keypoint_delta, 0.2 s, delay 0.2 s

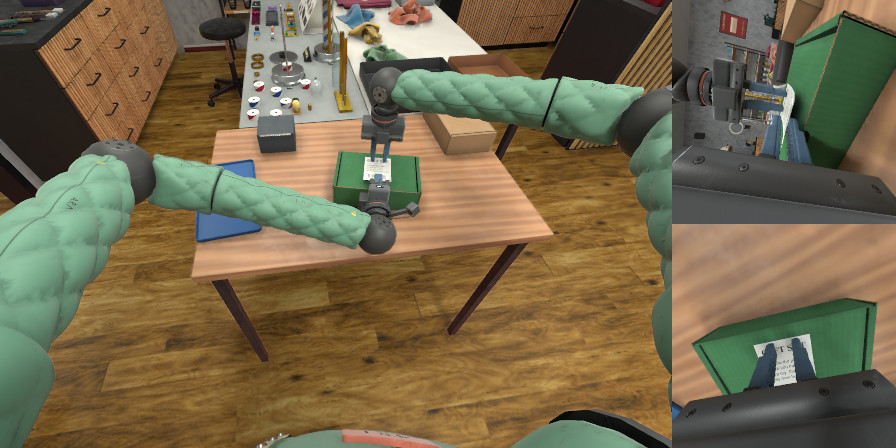R 124 579 729, 0 100 0, 99 0 -11, 23. L 111 573 622, 12 15 98, -2 99 -14, 10. Head -5 50. Camera 667, 0 77 64, 100 0 0

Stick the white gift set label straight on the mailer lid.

R499505494497500501506500500 L497521471499515493499536495
